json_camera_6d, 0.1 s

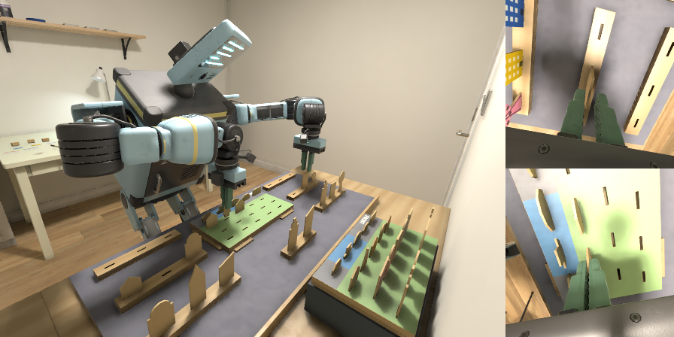R -77 106 731, -3 93 36, 76 26 -60, 2. L 208 -3 948, -3 93 36, -76 -26 60, 14. Base. Camera 444, 3 -93 -36
{"right": {"position": [-0.077, 0.106, 0.731], "rotation": [0.654, -0.258, 0.711, 0.756, 0.256, -0.603], "gripper": 0.002}, "left": {"position": [0.208, -0.003, 0.948], "rotation": [-0.655, 0.252, -0.713, -0.755, -0.259, 0.602], "gripper": 0.014}, "base": [0.000, 0.000, 0.000]}

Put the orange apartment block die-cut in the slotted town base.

{"right": {"position": [-0.077, 0.106, 0.731], "rotation": [0.654, -0.258, 0.711, 0.756, 0.256, -0.602], "gripper": 0.000}, "left": {"position": [0.209, -0.002, 0.948], "rotation": [-0.654, 0.255, -0.712, -0.756, -0.258, 0.602], "gripper": 0.014}, "base": [0.000, 0.000, 0.000]}
